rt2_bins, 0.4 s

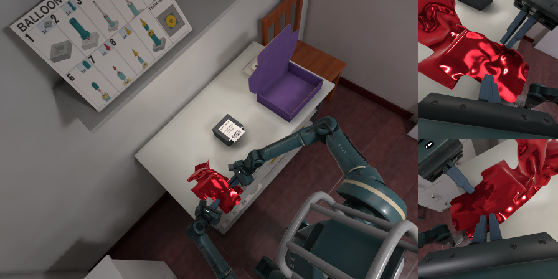R 497 -44 35, 24 62 -75, 93 -36 1, 8. L 497 65 16, 22 -72 -66, -96 -29 -1, 0. Base. Camera 162 118 1247, 43 -19 -88, -71 -67 -20

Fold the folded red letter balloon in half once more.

0 146 137 152 120 132 73 196 128 128 128 128 128 128 255 128 128 128
